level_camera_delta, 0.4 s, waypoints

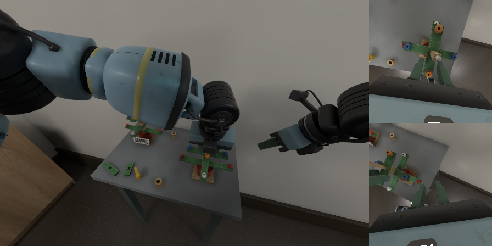R 252 284 256, -20 87 46, 92 0 39, 26. L 77 322 261, 7 97 25, 97 0 -25, 34. Base. Head 0 38. Camera 1298, 0 62 79, 100 0 0

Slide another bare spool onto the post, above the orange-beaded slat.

R500500500500500500500 L486465498501500500500 B500500500 E501500
